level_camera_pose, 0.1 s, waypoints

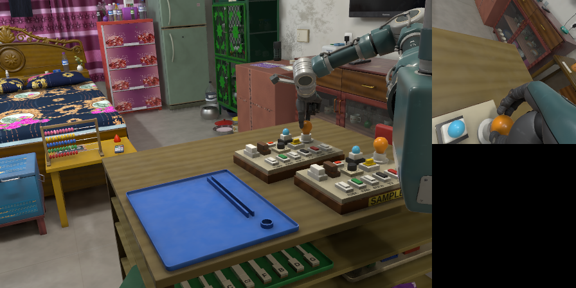R 288 417 1366, -2 100 -1, 38 2 92, 29, tips 18 25 124, 23 67 124, 7 72 125, -10 43 56, -22 42 51. Base. Camera 528, -2 33 94, 100 6 0
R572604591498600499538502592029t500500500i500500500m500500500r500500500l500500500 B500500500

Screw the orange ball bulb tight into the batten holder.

R572604591499600499537502593029t500500499i500501500m500501500 B500500501
